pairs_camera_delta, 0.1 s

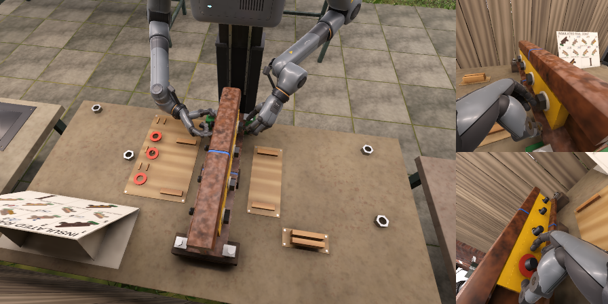R -54 -104 857, 100 2 -2, -2 93 -36, 40, tips 17 10 115, 28 89 119, 6 44 75, -13 40 66. L 77 -105 856, -60 33 73, 15 -85 51, 34, tips 16 -21 123, 26 -72 125, 6 -72 125, -13 -40 66. Base. Camera 795, 0 -51 -86

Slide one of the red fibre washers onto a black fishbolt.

R: position x=-28 y=-4 z=+0 rotation rx=+0.1 ry=-1.3 rz=+0.0 grip=+3 thumb thumb_x=+0 thumb_y=+0 thumb_z=+0 index index_x=+0 index_y=+2 index_z=-2 middle middle_x=+0 middle_y=+0 middle_z=+0 ring ring_x=+0 ring_y=+0 ring_z=+0 | L: position x=-3 y=+0 z=+0 rotation rx=+0.1 ry=+0.1 rz=+0.5 grip=+2 thumb thumb_x=+0 thumb_y=+0 thumb_z=+0 index index_x=+0 index_y=-3 index_z=+0 middle middle_x=+0 middle_y=-1 middle_z=+0 ring ring_x=+0 ring_y=+0 ring_z=+0 | base forward=+0 left=+0 turn_left=+0.1
